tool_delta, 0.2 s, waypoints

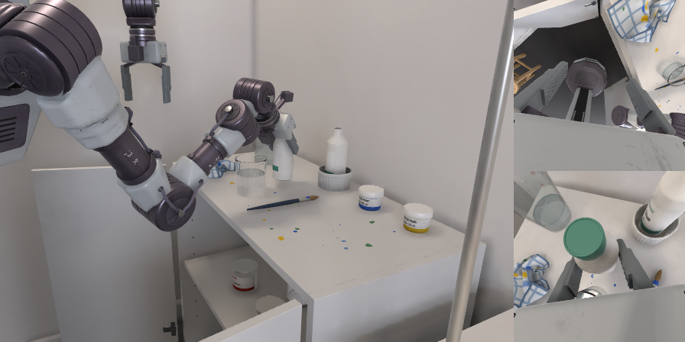R 75 276 1035, 35 70 62, 87 0 -50, 53. L -285 145 1062, 0 100 0, 95 0 -32, 104. Camera 1176, 0 31 95, 100 0 0

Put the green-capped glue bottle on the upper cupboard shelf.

R523444488502500497491 L500499499500500500500
